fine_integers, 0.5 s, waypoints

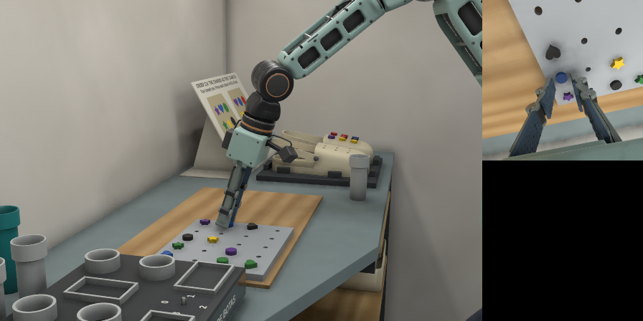R 596 168 46, 32 -1 -95, 2 100 0, 30. Base. Camera 258 1241 401, 27 -94 -21, -96 -28 0
59617,16778,4564,214,28196,-90,3023,0,0,0

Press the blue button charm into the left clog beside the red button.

59633,16779,4608,213,28189,-87,924,-28,-8,1
